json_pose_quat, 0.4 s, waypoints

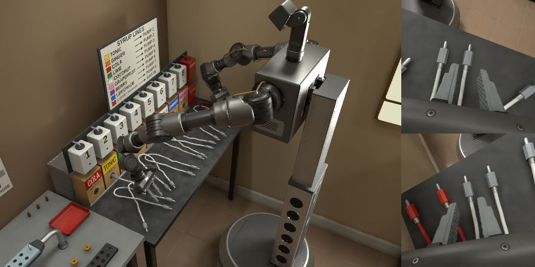R 482 -304 65, -56 12 -82, 22 98 0, 28. L 409 455 64, -59 -13 -80, -21 98 0, 29. Camera -325 1288 1295, 41 -67 -62, -84 -53 1
{"right": {"position": [0.482, -0.304, 0.065], "rotation": [0.298, -0.104, -0.948, -0.032], "gripper": 0.028}, "left": {"position": [0.409, 0.455, 0.064], "rotation": [0.315, 0.102, -0.943, 0.034], "gripper": 0.029}}

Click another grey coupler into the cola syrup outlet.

{"right": {"position": [0.449, -0.295, 0.037], "rotation": [0.316, -0.089, -0.944, -0.029]}, "left": {"position": [0.377, 0.448, 0.037], "rotation": [0.315, 0.093, -0.944, 0.030]}}
